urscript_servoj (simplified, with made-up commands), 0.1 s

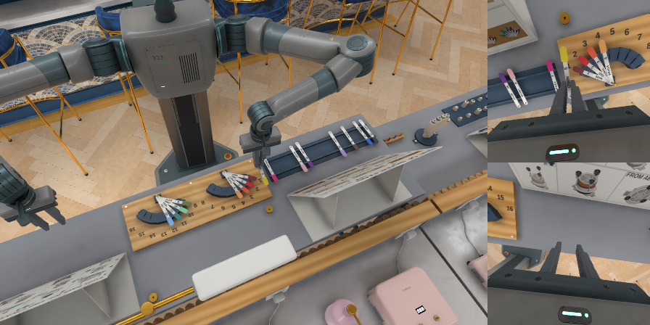R joints 114 71 -113 106 97 -87 25, 532 -481 113, 0 0 -100, 14 -99 0, 38. L joints 108 45 -112 130 94 -75 84, 466 205 74, 0 1 -100, 4 -100 -1, 10. Torso joints 765. Base. Camera 1054 -22 1067, -51 15 -85, 27 96 1
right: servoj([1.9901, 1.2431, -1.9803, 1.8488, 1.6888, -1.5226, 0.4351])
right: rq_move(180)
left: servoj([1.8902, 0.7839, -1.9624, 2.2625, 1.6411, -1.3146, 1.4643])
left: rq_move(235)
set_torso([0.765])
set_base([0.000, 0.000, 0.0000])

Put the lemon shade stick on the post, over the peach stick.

right: servoj([1.9894, 1.2441, -1.9805, 1.8492, 1.6889, -1.5213, 0.4346])
left: servoj([1.8615, 0.6076, -1.9265, 2.1912, 1.6558, -1.2869, 1.5369])
left: rq_move(255)
set_base([0.000, 0.000, -0.0006])
